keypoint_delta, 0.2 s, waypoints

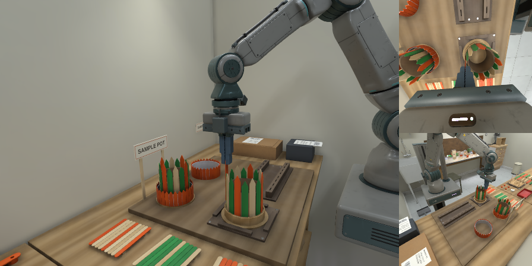R 63 194 566, 0 100 0, 85 0 -52, 1. Camera 363, -1 21 98, 100 4 0

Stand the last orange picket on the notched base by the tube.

R505506497502500500494500504
